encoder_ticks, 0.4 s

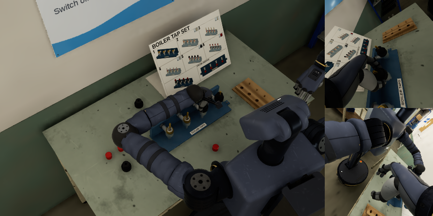R joints 150 97 -111 125 -32 109 124, 230 -330 1092, 0 0 -100, -34 94 0, 53, tips 15 13 124, 24 81 125, 6 81 125, -10 40 66, -22 39 60. L joints 84 27 -87 111 66 -61 33, 475 -40 909, 0 1 -100, -58 82 1, 35, tips 17 -22 124, 23 -72 125, 6 -71 125, -10 -43 56, -22 -42 51. Torso joints 623. Base. Camera -253 512 2139, 53 -25 -81, -43 -90 0
3756,3148,789,3469,1681,3286,3456,53,15,13,124,24,81,125,6,81,125,-10,40,66,-22,39,60,3007,2354,1058,3307,2799,1356,2427,35,17,-22,124,23,-72,125,6,-71,125,-10,-43,56,-22,-42,51,623,0,0,2048

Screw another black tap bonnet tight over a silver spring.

3756,3146,790,3468,1682,3286,3457,54,15,13,124,24,81,125,6,81,125,-10,40,66,-21,39,60,2983,2330,1100,3136,3187,1356,1719,20,18,-49,116,21,-57,121,6,-57,121,-10,-43,56,-22,-42,51,622,0,0,2048
